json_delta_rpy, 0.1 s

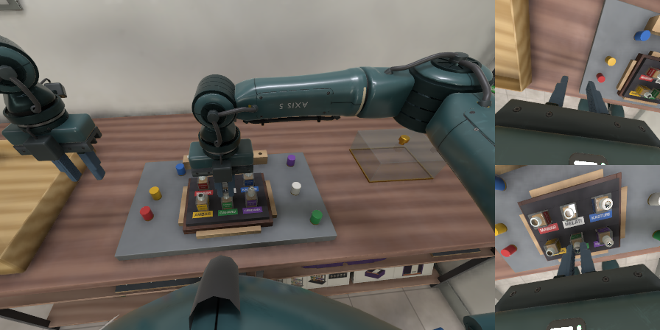R 402 9 108, 0 0 -100, 0 -100 0, 12. L 429 278 162, 1 1 -100, -1 -100 -1, 36. Base. Camera 109 -8 476, 70 -7 -71, -10 -99 0

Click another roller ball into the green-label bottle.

{"right": {"position": {"x": 0.0, "y": 0.0, "z": -2.5}, "grip": 0.00}}
